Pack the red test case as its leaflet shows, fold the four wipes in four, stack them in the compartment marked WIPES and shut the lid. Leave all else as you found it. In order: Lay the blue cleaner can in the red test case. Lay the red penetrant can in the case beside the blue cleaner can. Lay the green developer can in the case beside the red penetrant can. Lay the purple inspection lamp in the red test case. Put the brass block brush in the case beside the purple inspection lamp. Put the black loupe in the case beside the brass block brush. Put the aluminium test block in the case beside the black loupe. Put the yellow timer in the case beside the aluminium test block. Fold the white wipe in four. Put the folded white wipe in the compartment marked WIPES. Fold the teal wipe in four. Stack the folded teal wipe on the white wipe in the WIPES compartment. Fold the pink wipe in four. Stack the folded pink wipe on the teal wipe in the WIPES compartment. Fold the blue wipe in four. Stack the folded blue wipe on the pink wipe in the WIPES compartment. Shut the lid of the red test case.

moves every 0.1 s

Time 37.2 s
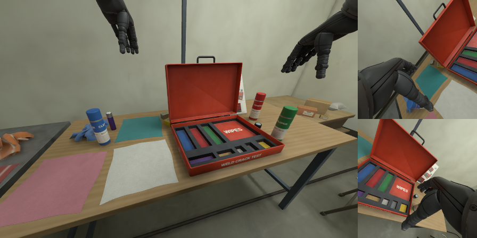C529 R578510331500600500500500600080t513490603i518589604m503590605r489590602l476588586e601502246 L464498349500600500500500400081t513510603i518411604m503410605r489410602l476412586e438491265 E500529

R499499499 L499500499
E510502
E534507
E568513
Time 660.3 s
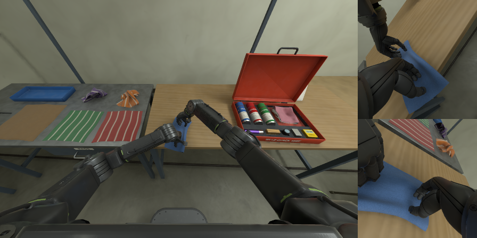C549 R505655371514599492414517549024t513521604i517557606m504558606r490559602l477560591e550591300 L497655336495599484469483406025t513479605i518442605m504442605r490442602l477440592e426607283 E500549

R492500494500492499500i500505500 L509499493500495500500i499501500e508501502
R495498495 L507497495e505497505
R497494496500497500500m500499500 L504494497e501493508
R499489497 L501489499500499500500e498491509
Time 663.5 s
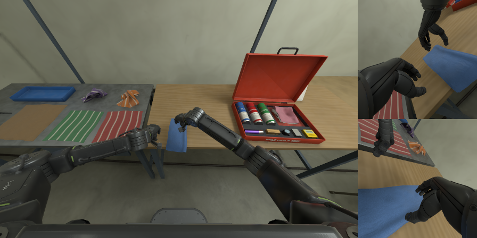C549 R501641356498600507445493583056t513505604i517574606m503574605r490573603l477575592e572603287 L468636337504598518480519404025t513479605i517442605m504442605r490442602l477440592e395589276 E500549

R493501470512518505500l500501500 L451493502509498498500
R492502469513518505500 L452492502509499499500
R492502469513518504500 L452493502509499499500
R493502469513518504500r500501500 L455493502508499499500
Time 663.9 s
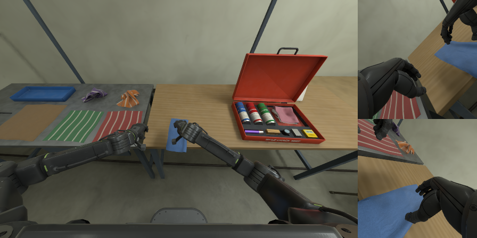C549 R498642347495598521464479591056t513505604i517574606m503574605r490573603l477575592e572612277 L452633339505596528482529406025t513479605i517442605m504442605r490442602l477440592e384583265 E500549

R492503469513518504500 L462494502507499499500
R493503469513518504500 L471495501505499499500
R493503469513518504500 L483497501
R493503469513518504500 L492498500
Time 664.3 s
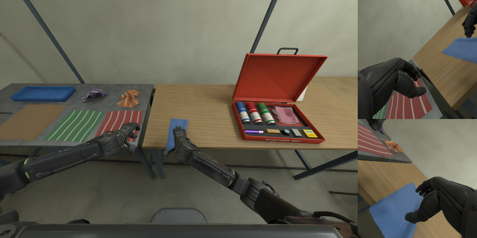C549 R496643338497593536484464592056t513505604i517574606m503574605r490574603l477575592e568620265 L443632340506594533483534407025t513479605i517442605m504442605r490442602l477440592e379578258 E500549

R493504470514516504500e477520458
R494506471515514503500e480517458
R496508472517510502500
R498511472520506501500
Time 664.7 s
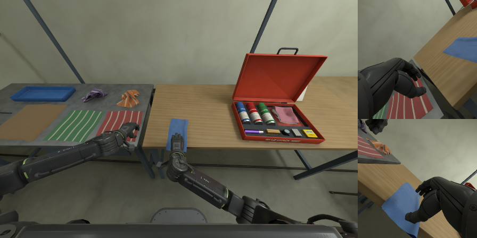C549 R494645329500586552499448586056t513505604i517574606m503574605r490574603l477575592e562626252 L443632340506594533483534407025t513479605i517442605m504442605r490442602l477440592e379578258 E500549

R499513473522503501500
R500514473522501500500
R500514475522500500500
R500515478521500500500e501502484
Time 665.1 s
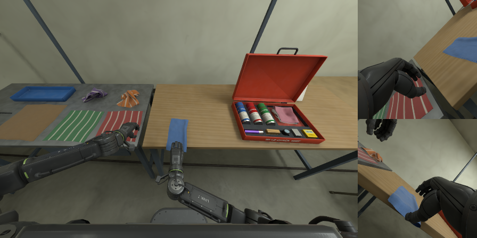C549 R494649322501570571501429570056t513505604i517574606m503574605r490574603l477575592e563628244 L443632340506594533483534407025t513479605i517442605m504442605r490442602l477440592e379578258 E500549

R500518484520499500500e495502487
R500520491519499500500e491502494
R500522497518500500500e488501502
R501522502517500500500e484501506
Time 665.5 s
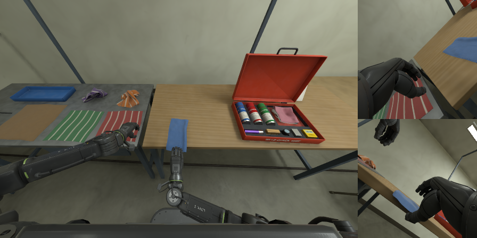C549 R493654319501556583501417556056t513505604i517574606m503574605r490574603l477575592e561628241 L443632340506594533483534407025t513479605i517442605m504442605r490442602l477440592e379578258 E500549

R501520506514500500500e482501507
R501516509511499500500e482500507
R501510512
R501505515504500500500
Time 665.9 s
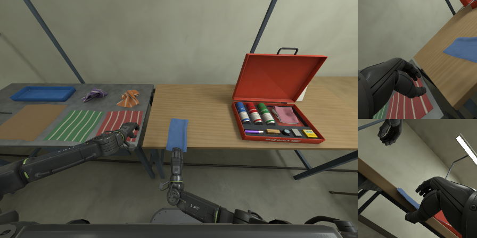C549 R494660323500543590500410543056t513505604i517574606m503574605r490574603l477575592e555628244 L443632340506594533483534407025t513479605i517442605m504442605r490442602l477440592e379578258 E500549

R501502517
R501501519
R501500519
R501499517
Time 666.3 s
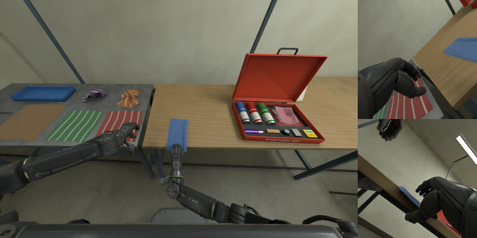C549 R494660329501542591501409542056t513505604i517574606m503574605r490574603l477575592e552628248 L443632340506594533483534407025t513479605i517442605m504442605r490442602l477440592e379578258 E500549

R501499515
R501499512
hold
hold
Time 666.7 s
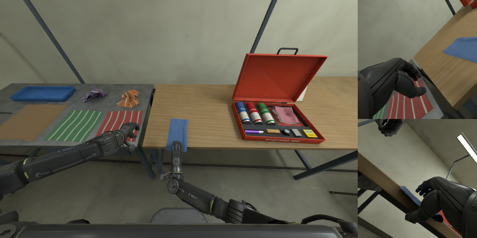C549 R494660333501542591501409542056t513505604i517574606m503574605r490574603l477575592e551627250 L443632340506594533483534407025t513479605i517442605m504442605r490442602l477440592e379578258 E500549

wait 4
R501500500
hold
hold
R501499500
hold
hold
hold
R501497500
R501495500
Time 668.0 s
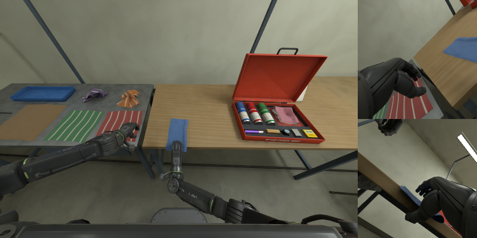C549 R494660334501542591501409542056t513505604i517574606m503574605r490574603l477575592e551627251 L443632340506594533483534407025t513479605i517442605m504442605r490442602l477440592e379578258 E500549

R501492500
R501491499
R501490499
R501489499
